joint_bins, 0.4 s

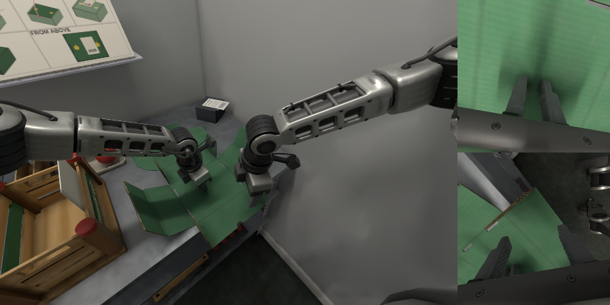R joints 101 36 -120 119 83 -63 -9, 372 -124 86, 7 4 -100, -100 -1 -7, 69. L joints 89 11 -119 81 -87 53 7, 465 7 16, 6 -12 -99, -89 -46 0, 20. Torso joints 475. Base. Head -11 45. Camera 119 -16 501, 70 -14 -70, -20 -98 0

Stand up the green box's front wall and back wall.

124 123 114 133 106 144 88 173 130 129 129 130 129 130 128 47 124 128 128 128 128 128
